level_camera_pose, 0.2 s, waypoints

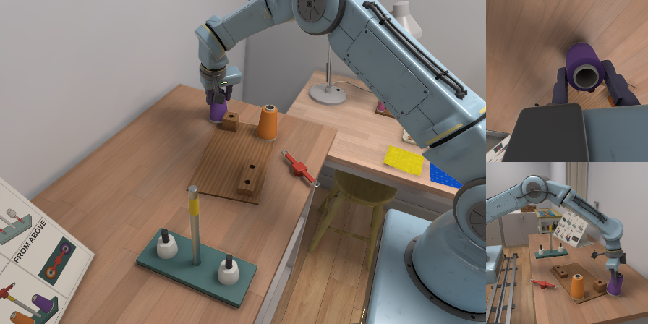R -61 514 859, -7 98 19, 90 -2 44, 46. Camera 587, 4 65 76, 100 -6 0
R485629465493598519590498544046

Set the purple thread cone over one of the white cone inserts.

R485629465493598519590498544041
